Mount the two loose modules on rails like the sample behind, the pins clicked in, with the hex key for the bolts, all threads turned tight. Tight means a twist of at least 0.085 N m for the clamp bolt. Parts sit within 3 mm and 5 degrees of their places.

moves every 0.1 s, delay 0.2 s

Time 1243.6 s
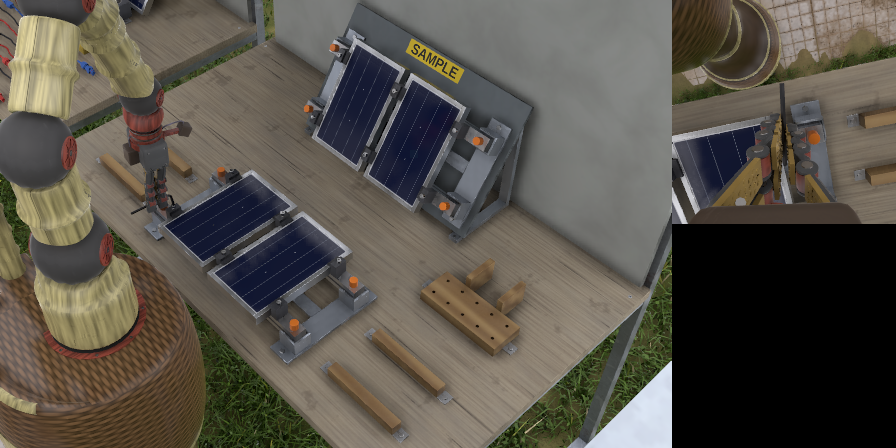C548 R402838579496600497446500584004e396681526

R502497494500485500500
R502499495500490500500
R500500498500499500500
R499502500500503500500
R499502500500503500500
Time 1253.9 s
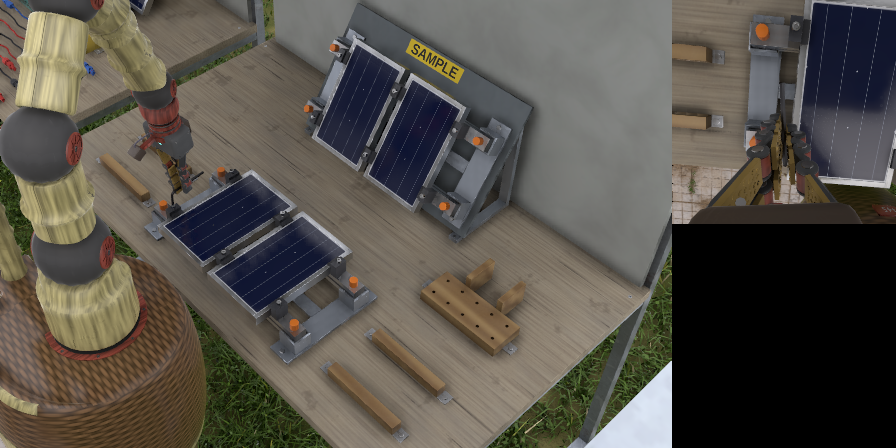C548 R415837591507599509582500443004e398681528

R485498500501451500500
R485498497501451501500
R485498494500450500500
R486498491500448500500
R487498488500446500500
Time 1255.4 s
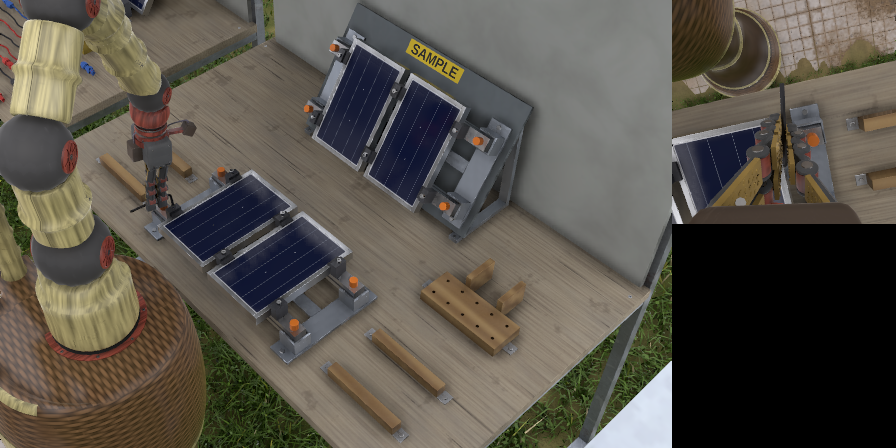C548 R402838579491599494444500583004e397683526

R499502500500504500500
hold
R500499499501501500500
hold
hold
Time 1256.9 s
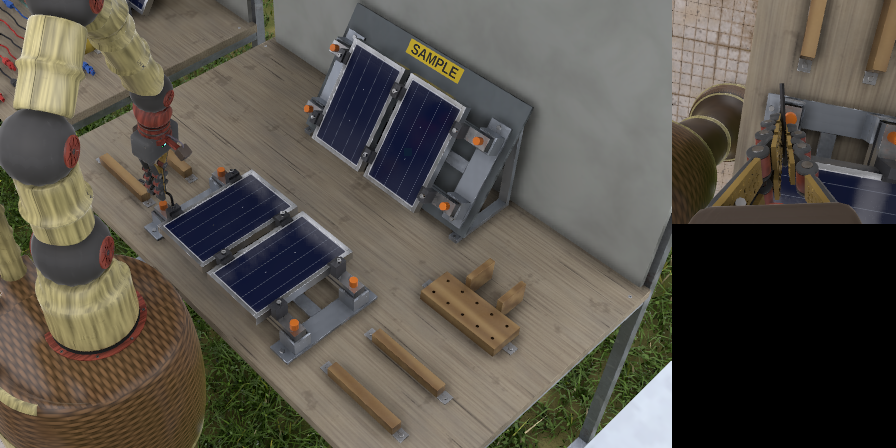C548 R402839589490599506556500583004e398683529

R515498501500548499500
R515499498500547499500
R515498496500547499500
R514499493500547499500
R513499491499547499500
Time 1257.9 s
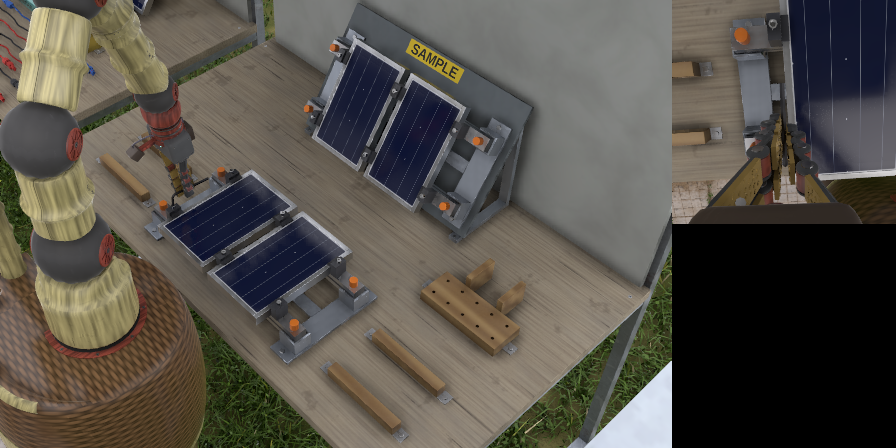C548 R417839589509599507557501418004e399682530

R497499480499557500500
R494499481499558500500
R490499483499558500500
R487499485499558501500
R484499488499558501500
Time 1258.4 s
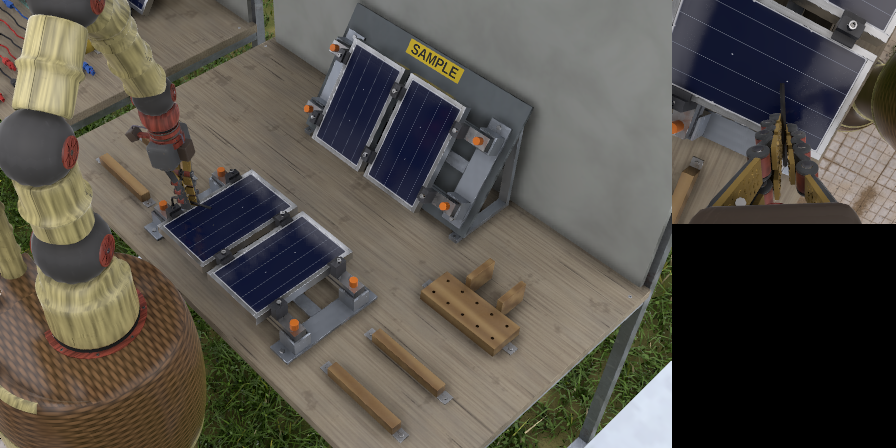C548 R418839579511599496457501410004e398683527

R483499492499555501500
R486499495500545500500
R490498498500530500500
R496497499500511501500
R502496499500494501500
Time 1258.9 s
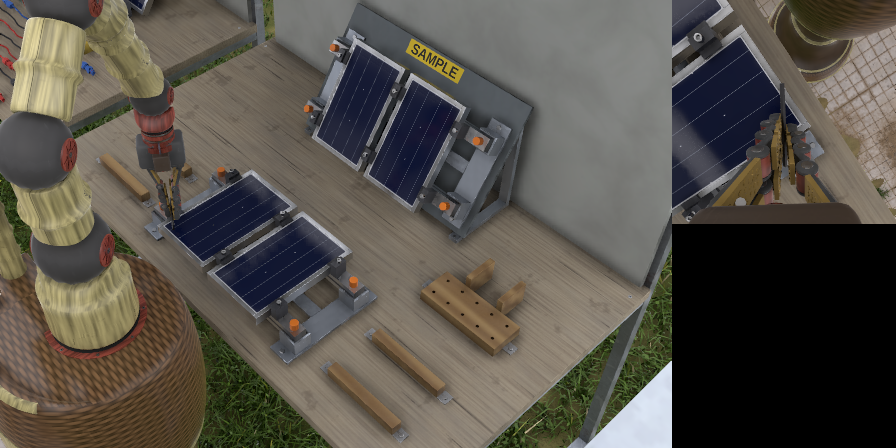C548 R410839574502599489401501488004e397683526

R507494499500478501500
R511494500501465500500
R514496503501453500500
R515497507501445500500
R514497511500442500500
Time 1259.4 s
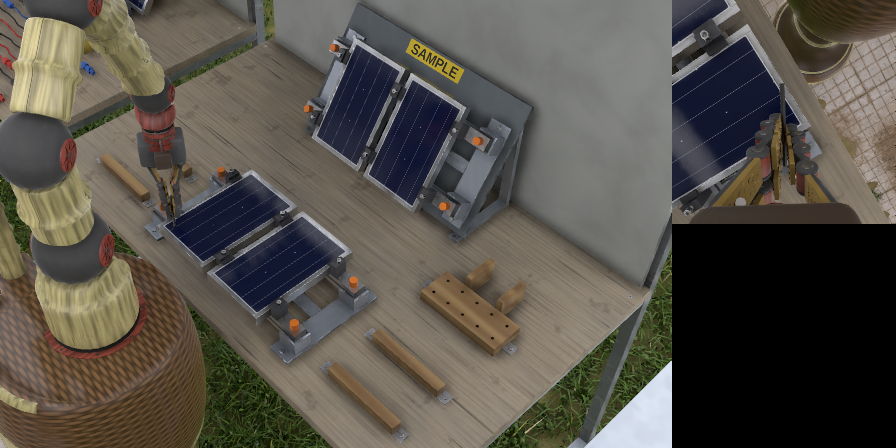C548 R412838575503599489405500470004e398682525

R511498513500442499500
R507498515501442500500
R503498516501442500500
R500498516501443500500
R497498515500445500500
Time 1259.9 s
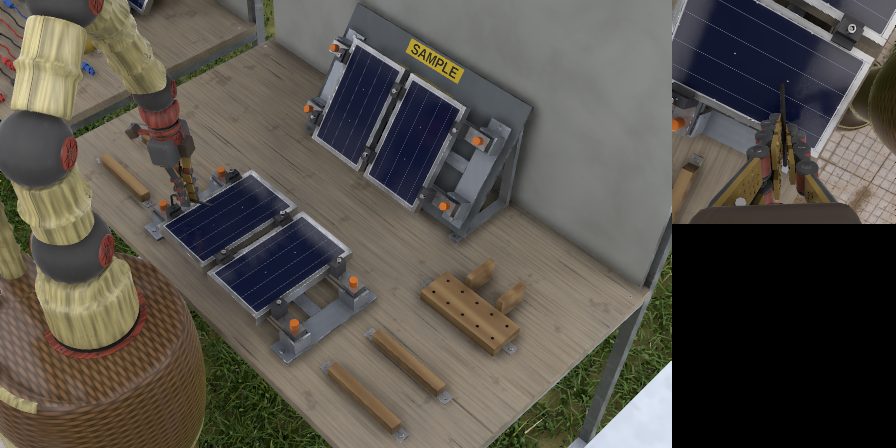C548 R418838580511599496469500405004e398682526

R493499513500447500500
R491499512501448500500
R489498509501450501500
R487498506500451501500
R486498504500451500500
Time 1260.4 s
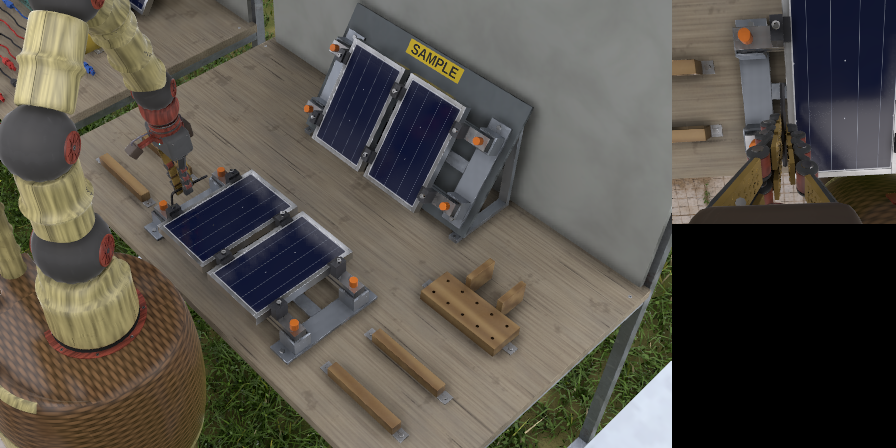C548 R416838590508599508573500432004e398681529

R485498501500451500500
R485498499500451501500
R485498496501451501500
R485499494501450501500
R486498490500448500500
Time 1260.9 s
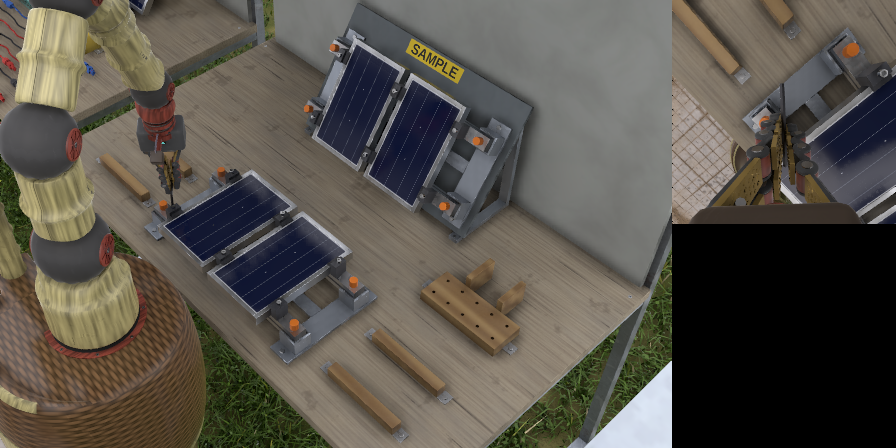C548 R408837592498599511599500517004e398681529

R488498488500445500500
R490499485500444500500
R493498482500443501500
R497499481500442501500
R501499481501441500500
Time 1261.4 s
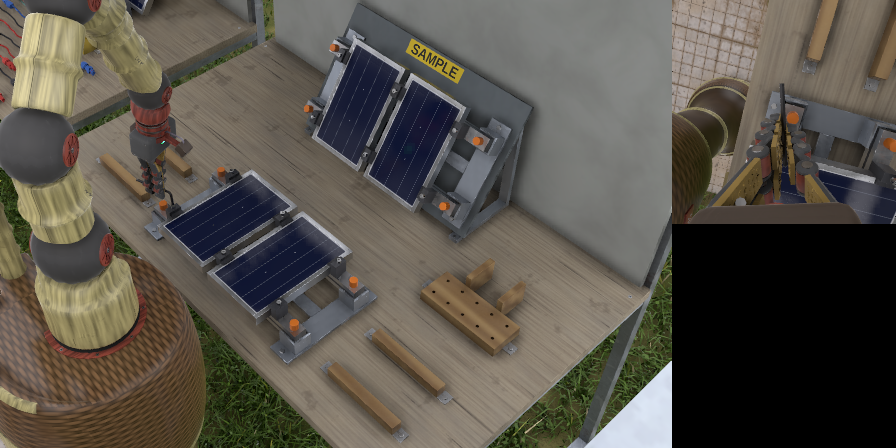C548 R401837588490599504540500592004e397682527

R503500483501449500500
R504501487500462500500
R503501493500477500500
R501501497500493500500
R499501499500502500500
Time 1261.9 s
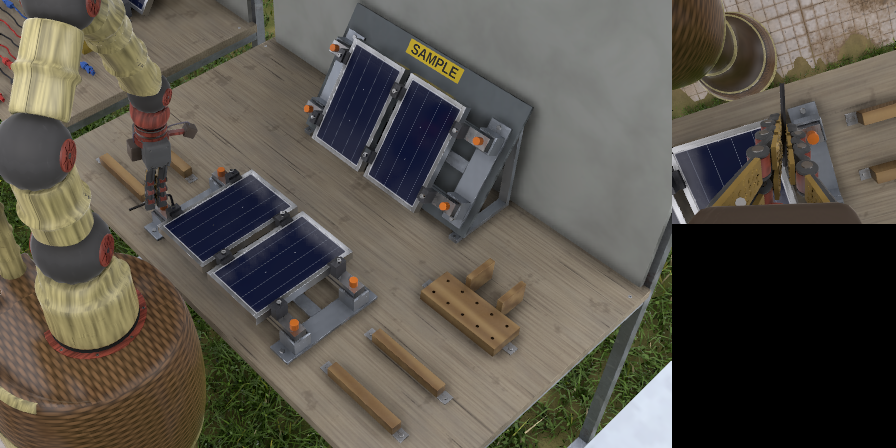C548 R402838579490599495448499586004e397683526

R499501499500505500500
R499501500500504500500
R500500499
R500499499
hold
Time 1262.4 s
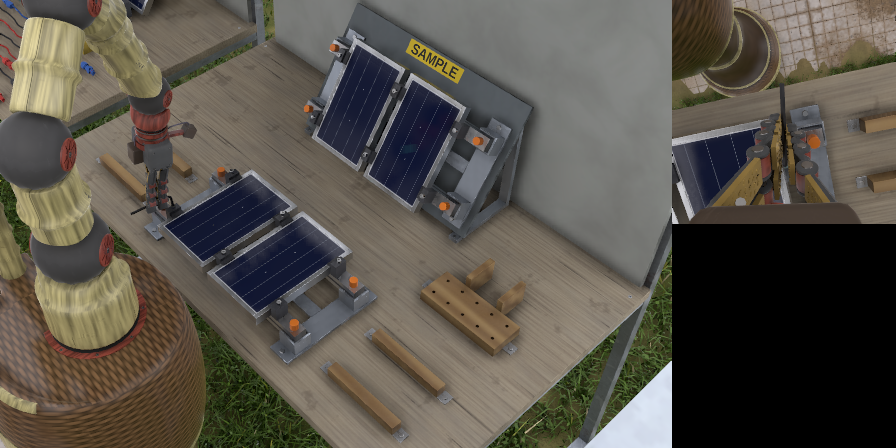C548 R402839579490599494446500584004e397683527

hold
R498499503500515500500
R496499508500531500500
R497499512500544500500
R499499516500553500500
R503499517500557500500
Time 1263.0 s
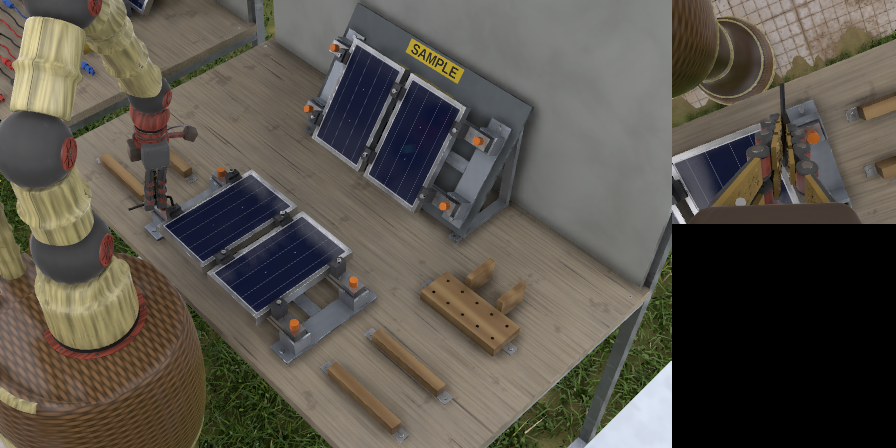C548 R401839581489599496467500594004e397683527

R506499516501558499500e500502501
R510499513501556499500e500502500
R512499510501554499500e501501502
R514499507501552500500
R515499504500549499500
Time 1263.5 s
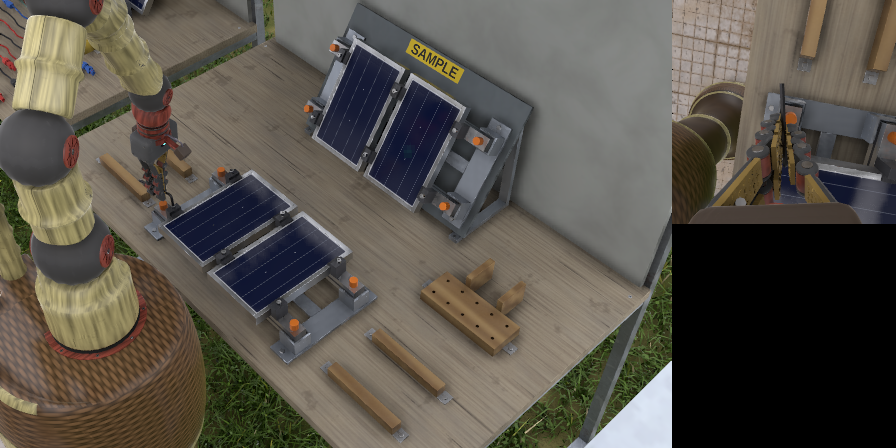C548 R403839590491599507564500577004e398684528

R515499501500548499500
R515499498500547499500
R514499496500546499500
R514499493500546499500
R513499491500547499500
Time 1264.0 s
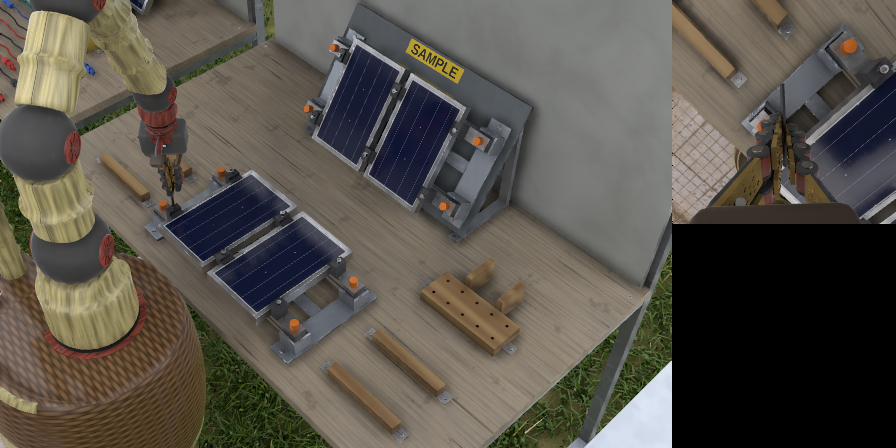C548 R410839593500599511600501494004e399683530

R511499488500548500500
R510499485499550500500
R508499483499553500500
R505499481499554500500
R501499481499555500500
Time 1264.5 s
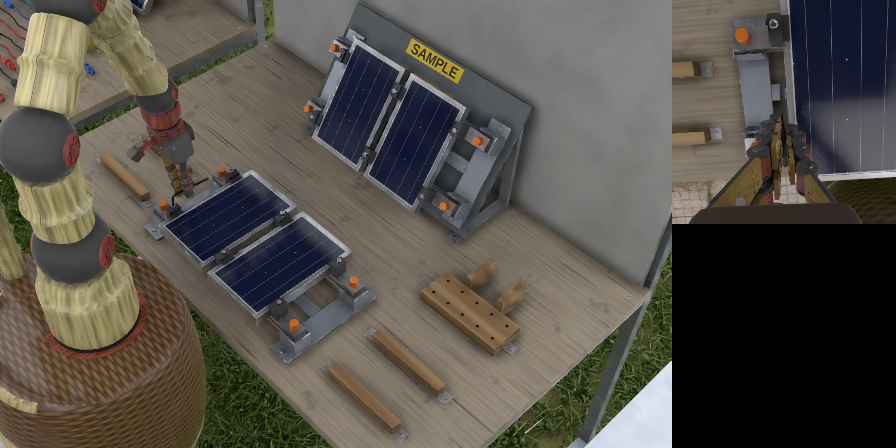C548 R417839589509599507558501418004e399683528

R497499480499557500500
R494499481499558500500
R490499482499558500500
R487499485499558500500
R484499488499558501500
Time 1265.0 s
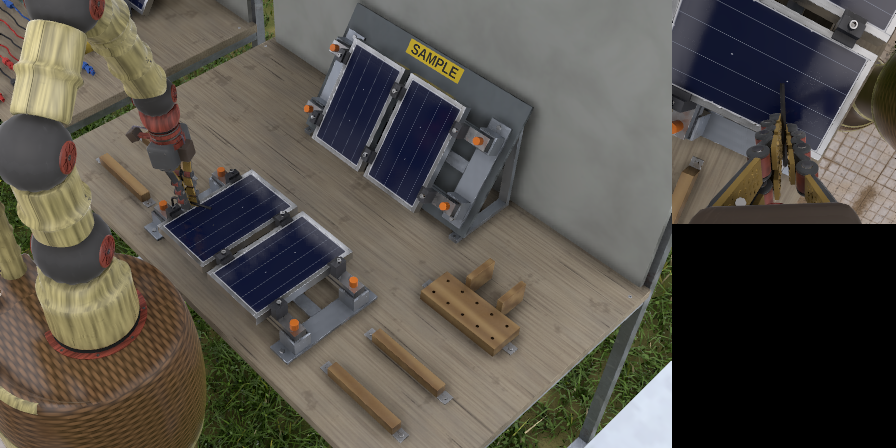C548 R418840580511599497468501405004e398684525

R483499492499556501500
R486499496499545501500
R490499498500530500500
R496497499500511500500
R501496499500494501500
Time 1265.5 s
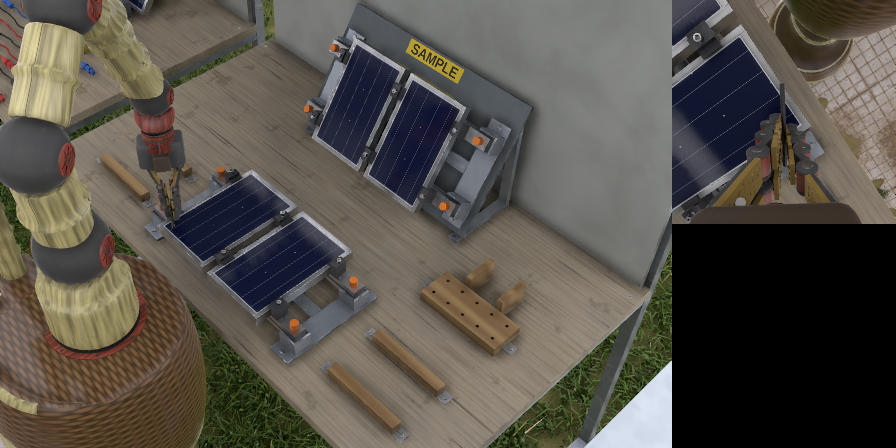C548 R411840575502599489402500482004e397684525

R507495499500478501500
R511494500501465500500
R513495503501453500500
R515496507501445500500
R514497511500442500500
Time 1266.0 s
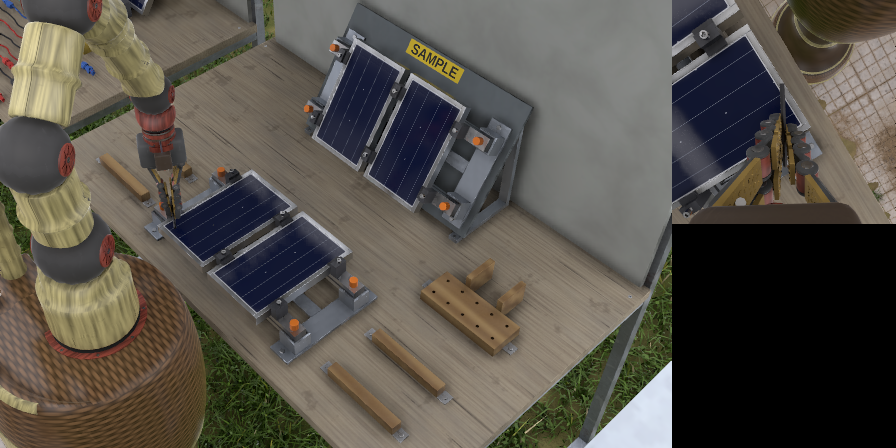C548 R412838575503599489405500470004e397684524

R512498514500442500500
R508499515500442500500
R504499516501442500500
R499498516501443500500
R496498515501445500500
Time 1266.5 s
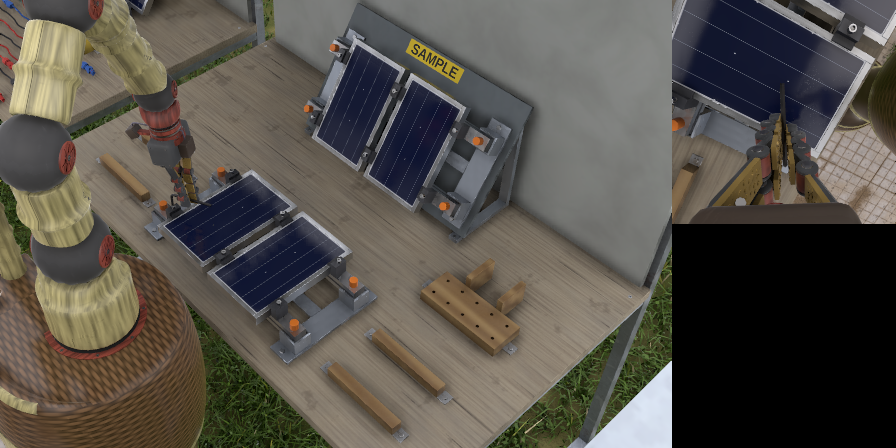C548 R418838581511599497480499402004e398683525

R493498513501447500500
R491498511500448501500
R489498509500450500500
R487498508500451500500
R486499504500451501500
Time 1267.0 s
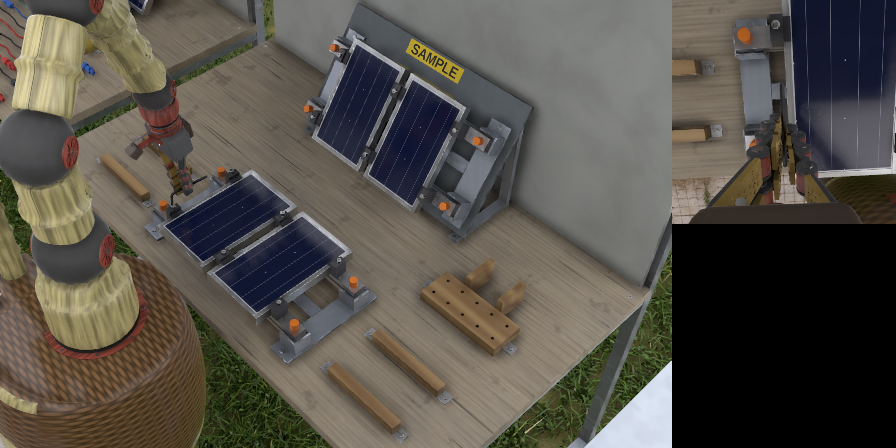C548 R416838590508599508573500432004e398682527

R485498501500451501500
R485499499501451501500
R485498496501450500500
R485498493500450500500
R486498490500448501500
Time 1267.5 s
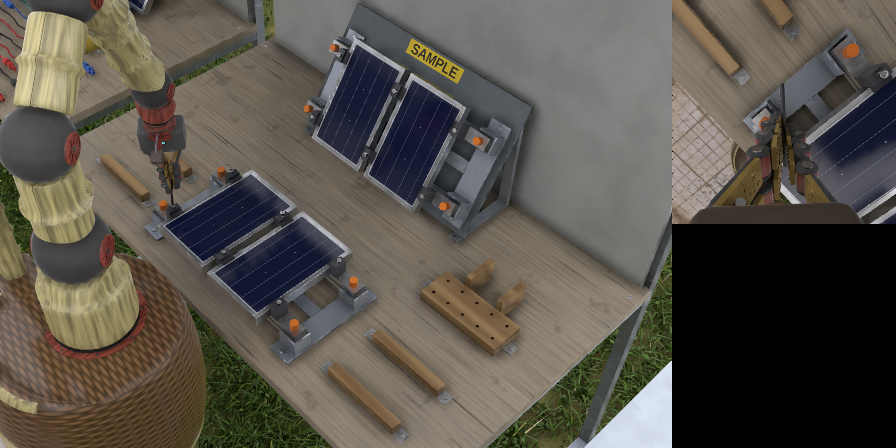C548 R408838593498599511599500517004e398682528

R488499487500446501500
R490498485501444500500
R493498482500443500500
R496499481500442500500
R500500481500441501500
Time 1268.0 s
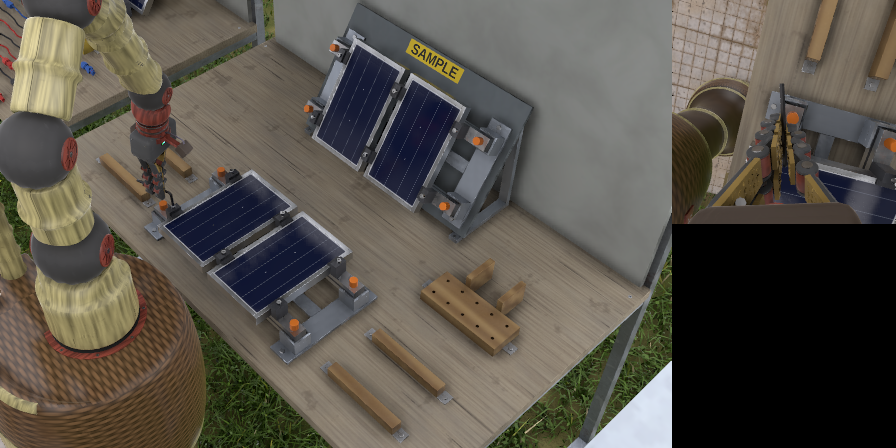C548 R401838588490599505540500592004e397683526

R503500484500449501500
R505500488500462500500
R503501492500477500500
R501501497500493500500
R500501499500502499500
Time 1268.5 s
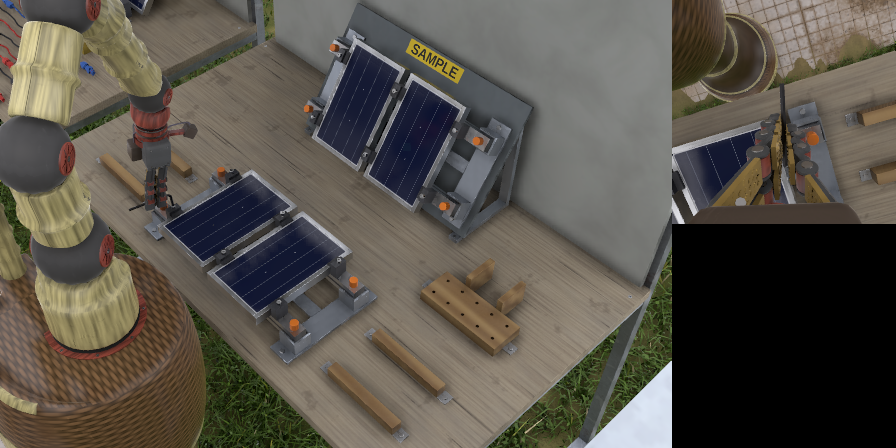C548 R401838579490599494448500586004e397684525

R499501500500505499500
R499501500500504500500
hold
hold
R498500503501514500500
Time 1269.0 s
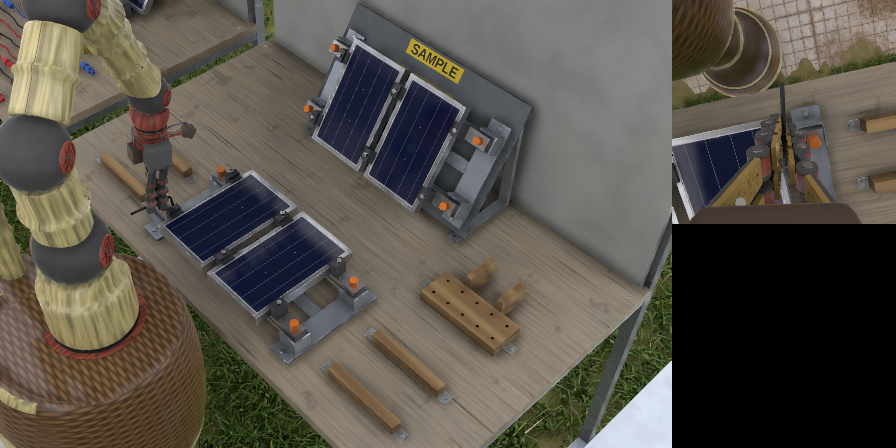C548 R401840579491599494446501584004e397684526

R496500507501529500500
R497500511500542500500
R499499515500551501500
R502499516500556501500
R506500515501557500500
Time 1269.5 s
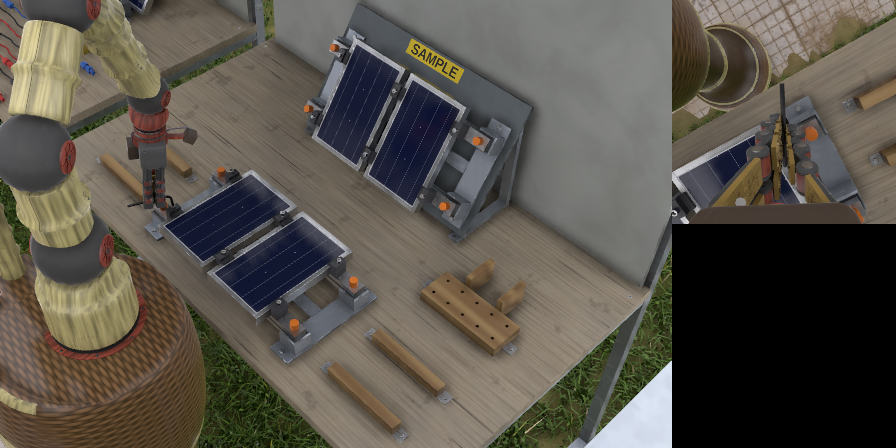C548 R400840582490599498481500598004e397684527

R509500513501556499500
R512500511501555499500
R514499508500554500500
R515499505500552500500
R516499501500550499500
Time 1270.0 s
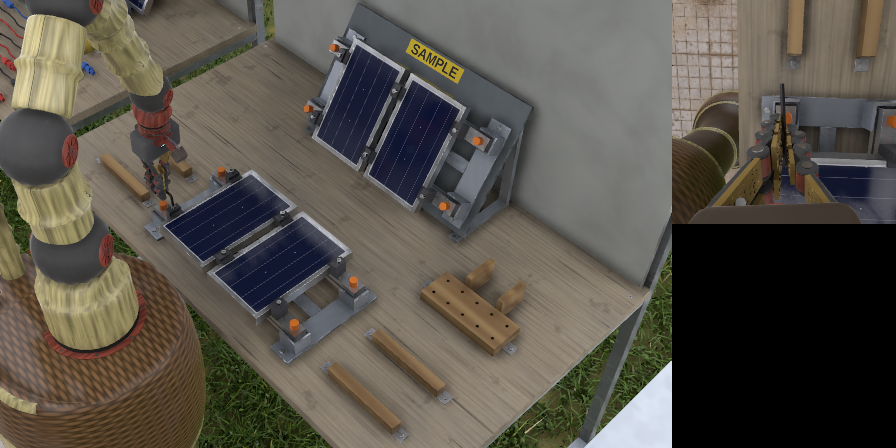C548 R404840591493599508575500566004e398684529

R516499498500549499500
R515499495500548499500
R514499493500548499500
R513499490500548499500
R512499487499549499500
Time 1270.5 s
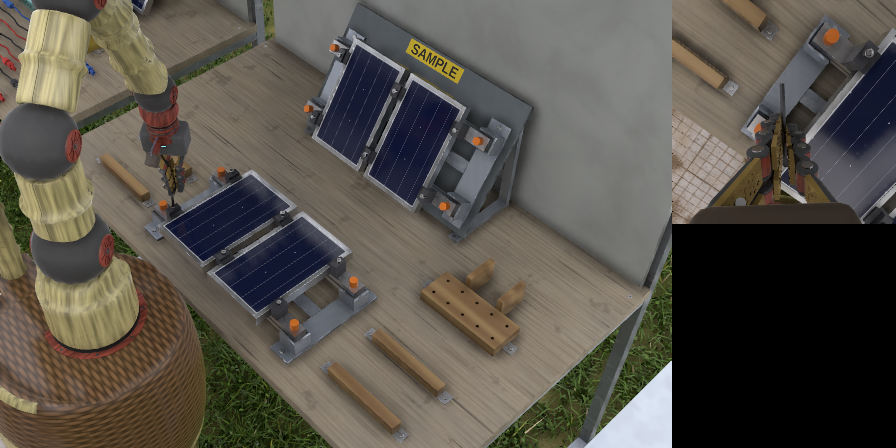C548 R412840593502599511597501477004e399682530

R510499485499551500500
R508499483499553500500
R505499481499555500500
R501499480499555499500
R497499480499555500500
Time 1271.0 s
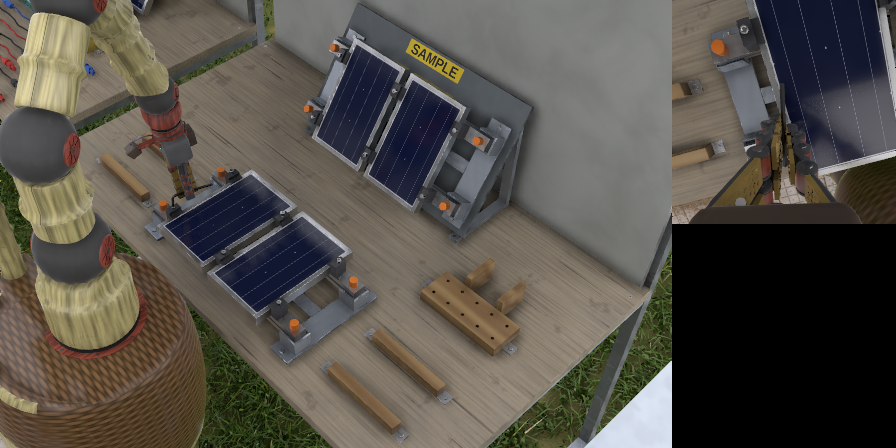C548 R418840587510599505539501408004e399683528

R493499481499556500500
R491499483499555501500
R489499486499550501500
R488499489499544501500
R489499492499537500500
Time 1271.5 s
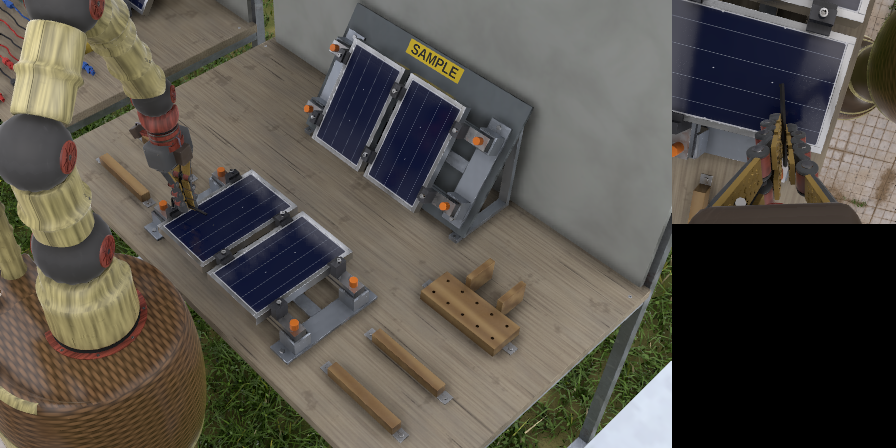C548 R417840578510599494441501420004e398684526

R490500494500530501500
R492500496500523501500
R493500497500517501500
R496500498500510501500
hold
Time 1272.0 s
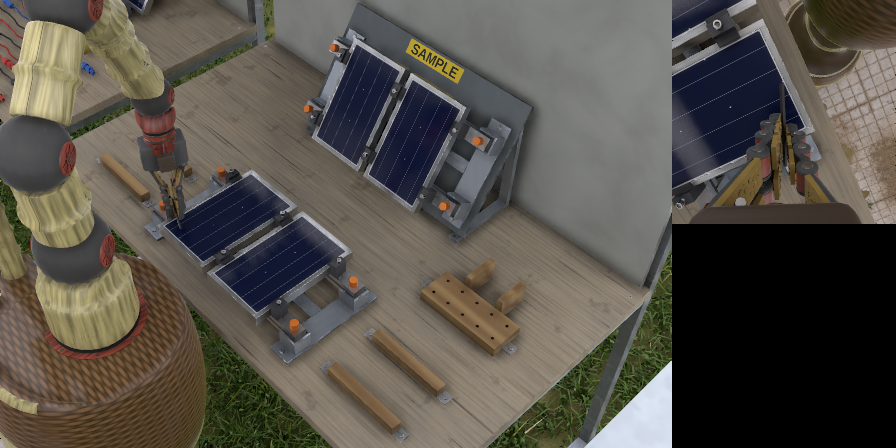C548 R412840575504599490405501470004e397684525

R498500498
hold
R499500498500499500500
R501499499500494500500
R503499499500490501500
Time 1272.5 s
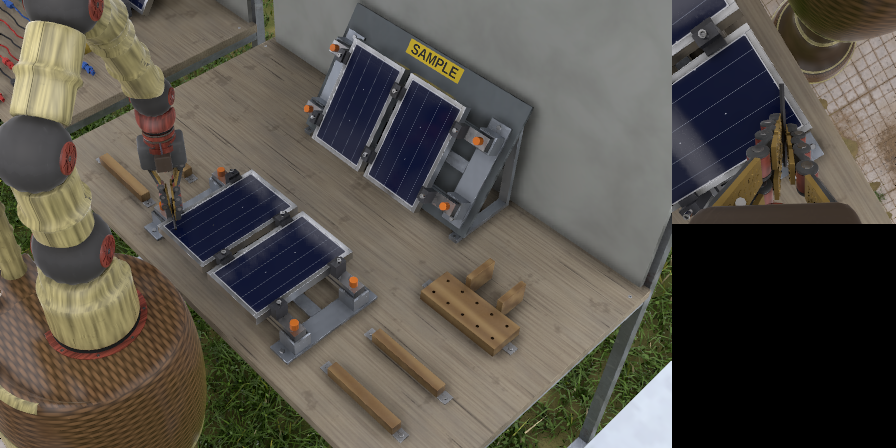C548 R411840575503599489402500478004e397684525

R502497499
R501496499500498500500
R500495499500498500500
R501494499500497500500
R501493499
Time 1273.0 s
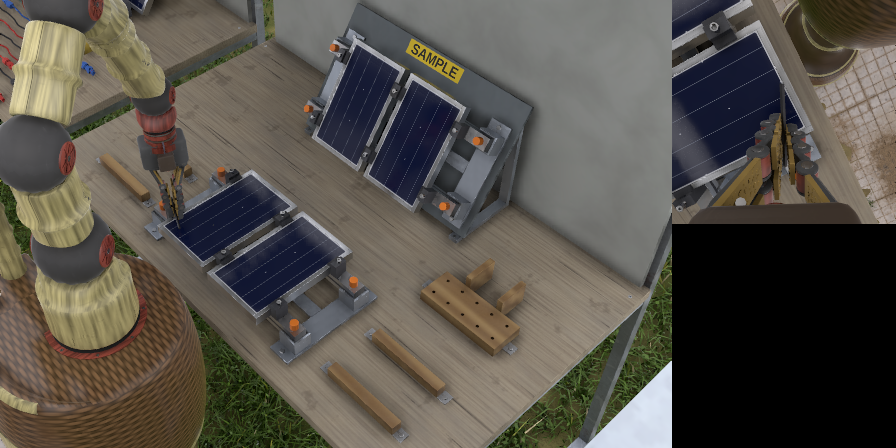C548 R412839575503599489405500469004e398684525

R500491499500500500500
R500483499500498500500
R501476501501493500500
R503479503501478500500
R505489505500462500500
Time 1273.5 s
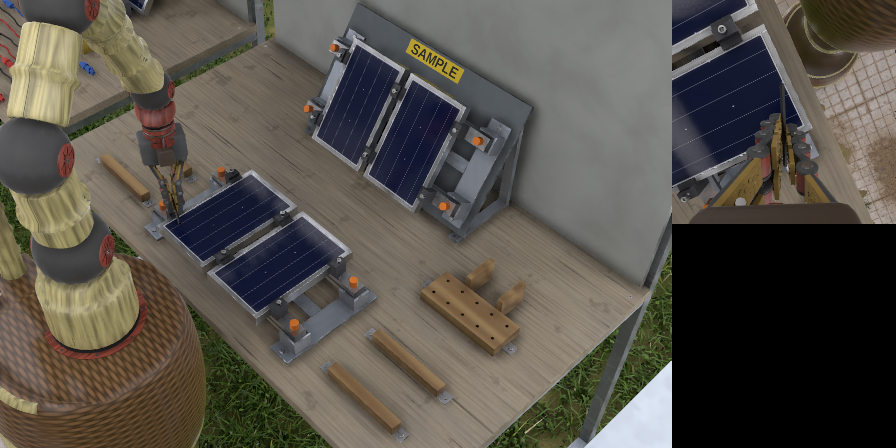C548 R412835575504599489406500466004e397682522

R507495508500452500500
R508498510500447500500
R508499509500446500500
R508499508500445500500
R508498508501445500500
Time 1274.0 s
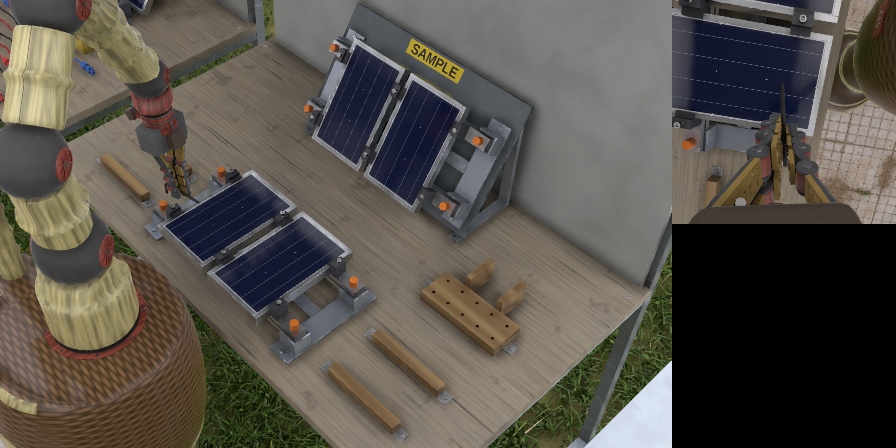C548 R415829578509599494442500419004e396679518

R508498509501446500500
R507499509500449500500
R506499508500451500500
R506499508501452500500
R506498507501454500500
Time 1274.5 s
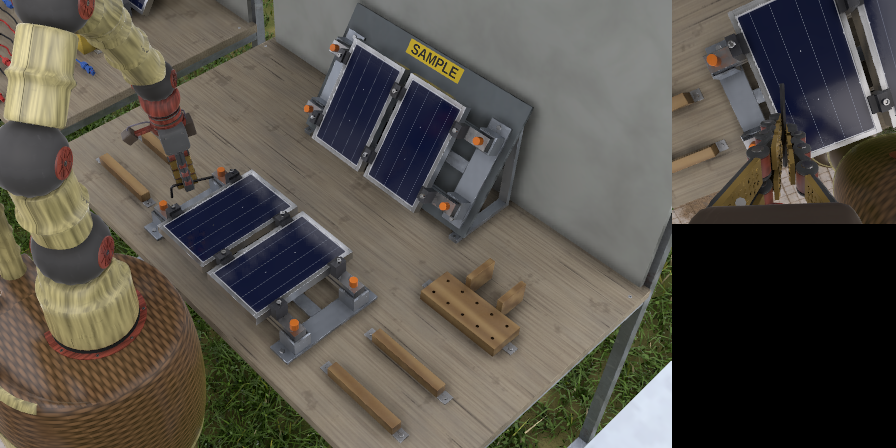C548 R419829584510599505547500412004e397678519

R506499506500454500500
R506499506500454500500
R506498507501454500500
R506498508501454500500
R506499507500453500500
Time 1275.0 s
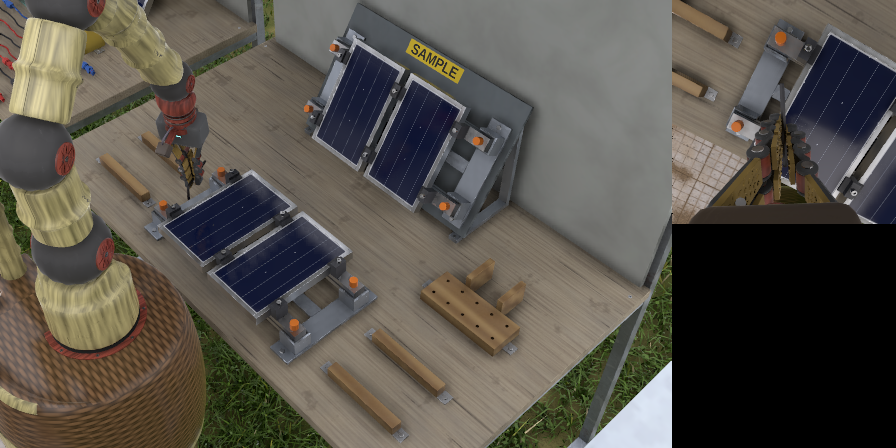C548 R423830589502599511598500479004e401678521

R506499507500450500500
R507499508501447500500
R507499508501446500500
R507498508501445499500
R508499508501445499500
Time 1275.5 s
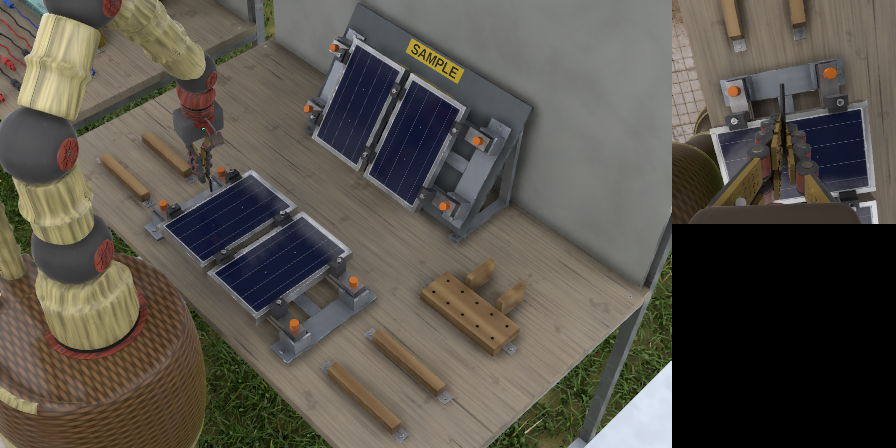C548 R426830594492599508576501565004e406681526

R508499508501445500500
R507499508500445500500
R507498508500445500500
R507498507501447500500
R507499507501450500500
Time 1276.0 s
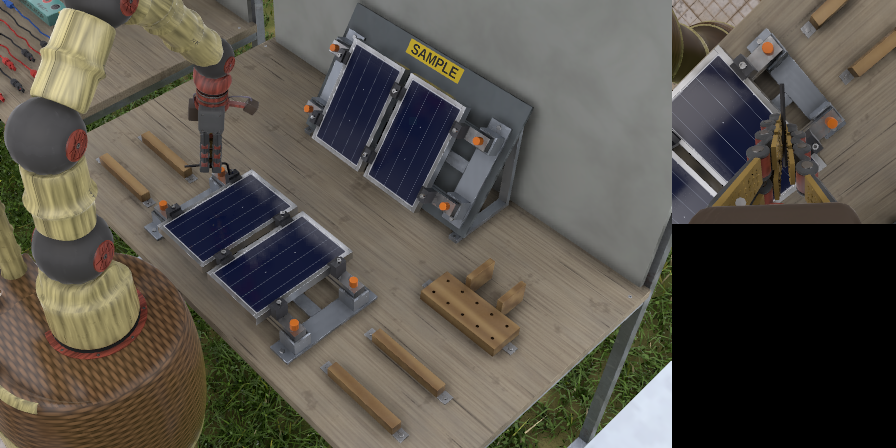C548 R431830599489599498483500599004e410686534

R505503505501461500500
R503508503500476500500
R502509500500489500500
R501504499501496500500
hold
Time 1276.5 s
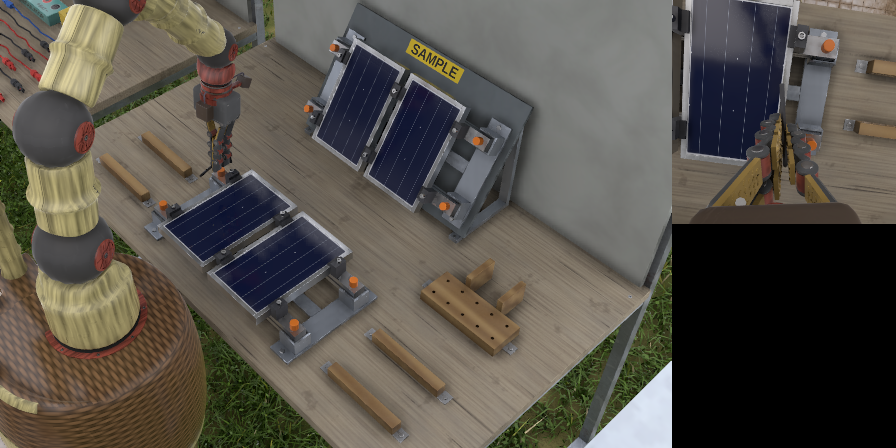C548 R434832603493599491419500558004e411690540

hold
hold
R500498499
hold
R500497499
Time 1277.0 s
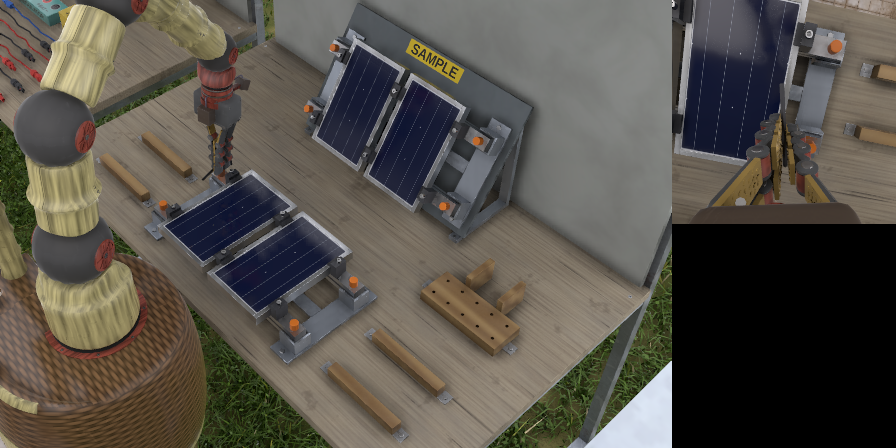C548 R434834603494599491417500555004e411690541

hold
hold
hold
R500499498
R500503498
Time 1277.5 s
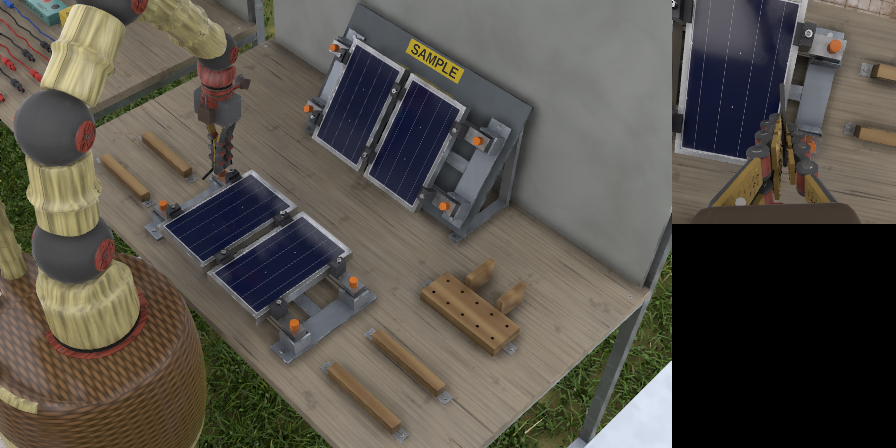C548 R434833603494599491417500555004e411690541

R499508498
R499508498
R500506498
R500504498
R500503498
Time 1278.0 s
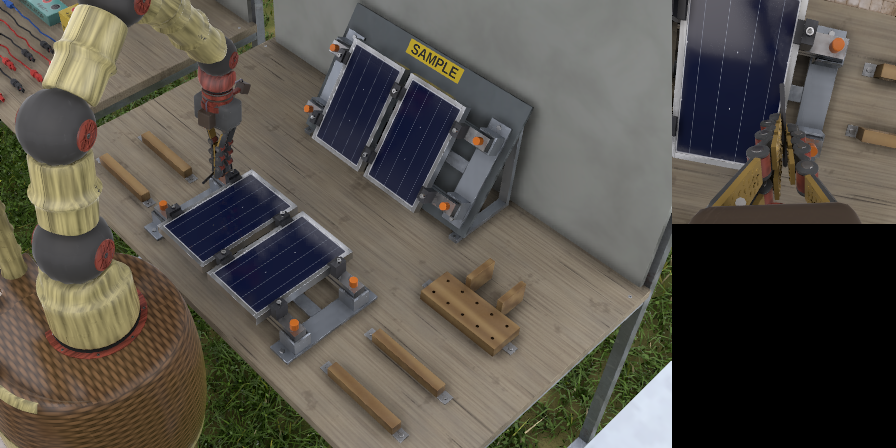C548 R434837603494599491417500555004e411692542

hold
hold
R500498499
R500496499499501500500
R498496500500507500500
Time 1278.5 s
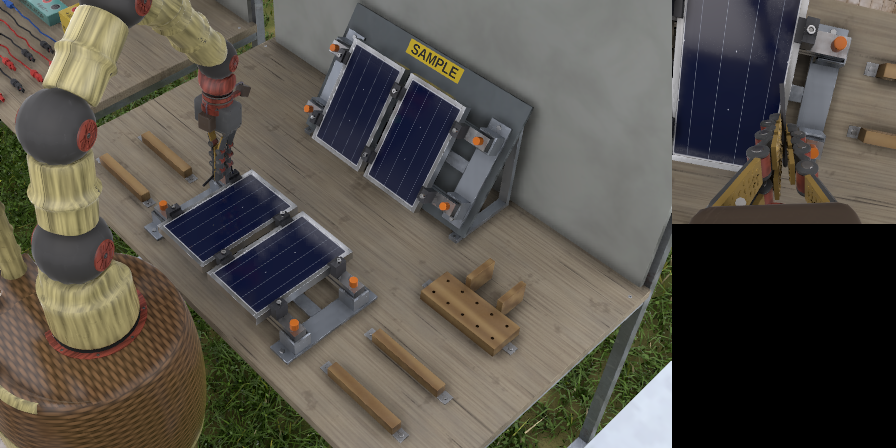C548 R434838603494599491417500555004e412692543

R496498501500513500500
R497499500500511500500
R499500500500507500500
R499501500500505500500
R499501499500504500500
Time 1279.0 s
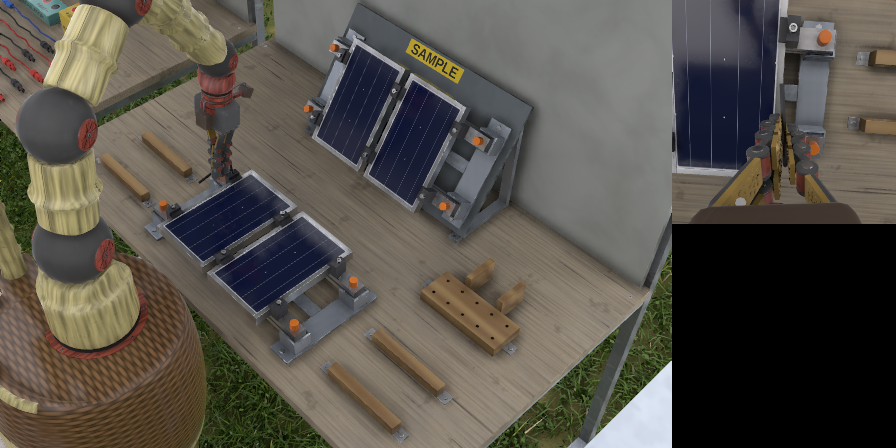C548 R433838604493599492425500567004e412692543

hold
R500501499
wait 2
R500499499
R500496499
R500495498
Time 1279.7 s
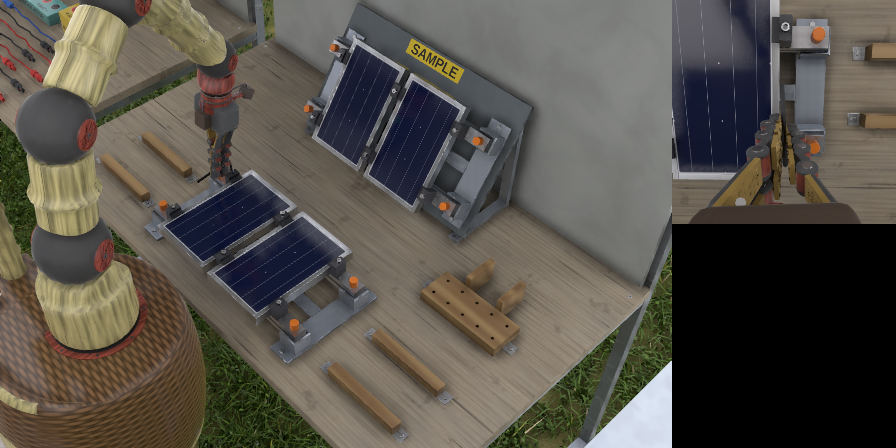C548 R432838604492599492429500570004e412693544

R499494498501501500500
R498495499500507500500
R497497501500513500500
R497500503500516500500
R497501503500516500500
